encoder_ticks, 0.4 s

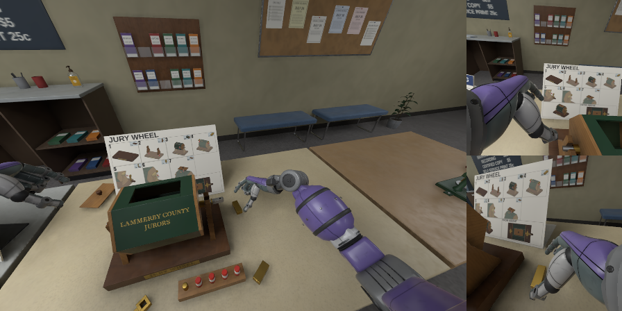R joints 45 31 -15 88 -116 59 -166, 556 -155 853, -7 61 -79, 99 11 0, 55, tips 15 -1 124, 15 94 125, 6 44 74, -10 40 66. L joints 46 42 14 116 58 -90 45, 511 301 1073, 19 -56 -81, -95 -31 -1, 47, tips 15 -4 124, 15 -89 125, 6 -43 74, -10 -40 66. Torso joints 446. Base. Head -15 35. Camera 165 -22 1348, 79 -21 -57, -25 -97 0
2560,2396,1872,3052,729,2717,156,55,15,-1,124,15,94,125,6,44,74,-10,40,66,2575,2525,2209,3369,2713,1026,2556,47,15,-4,124,15,-89,125,6,-43,74,-10,-40,66,446,0,0,2048,1882,2447

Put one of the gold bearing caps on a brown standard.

2556,2369,1850,2988,745,2674,90,44,15,6,124,15,86,125,6,44,74,-10,40,66,2575,2525,2209,3369,2713,1026,2556,47,15,-4,124,15,-89,125,6,-44,74,-10,-40,66,446,0,0,2048,1882,2447
